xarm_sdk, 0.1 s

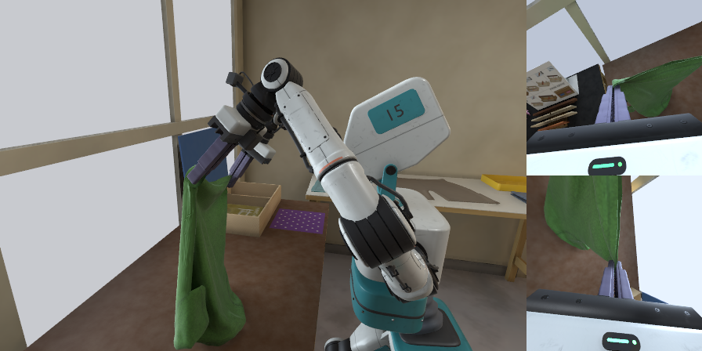R 534 35 370, 54 5 -84, 81 -32 50, 3. L 508 314 468, 68 3 -74, -19 -96 -21, 3. Base. Camera 249 846 631, 21 -94 -27, -98 -22 0
right.set_servo_cartesian([533.7, 34.8, 369.6, 149.4, -12.2, 75.8])
right.set_gripper_position(21)
left.set_servo_cartesian([507.9, 314.3, 467.8, -164.3, -40.2, -21.4])
left.set_gripper_position(20)
base.move(0.0, 0.0, 0.0)

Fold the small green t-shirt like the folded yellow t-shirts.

right.set_servo_cartesian([534.2, 27.3, 384.7, 147.3, -12.6, 75.8])
right.set_gripper_position(22)
left.set_servo_cartesian([511.2, 307.2, 471.6, -163.4, -41.0, -22.4])
left.set_gripper_position(34)
base.move(-0.1, 0.0, 0.0)
